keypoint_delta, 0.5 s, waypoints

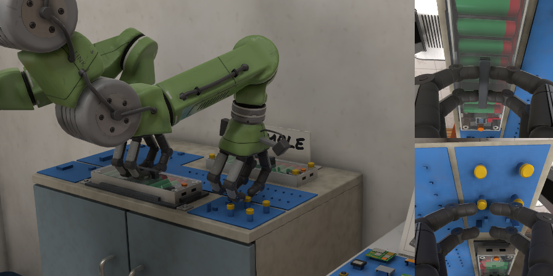R 40 407 1173, -14 98 12, -64 0 -77, 14, tips 19 -15 130, 18 15 130, -18 15 130, -18 -14 130. L -141 404 1296, 2 100 1, 63 -2 78, 5, tips 18 11 127, 18 -10 126, -18 -11 127, -18 10 127. Base. Camera 427, -1 24 97, 100 4 0

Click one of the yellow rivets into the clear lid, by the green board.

R502502502496500496504500504t500505500i500495500m500496500r500505500 L500508499493500494499500502t500495499i500509497m500509497r500491497 B500500500
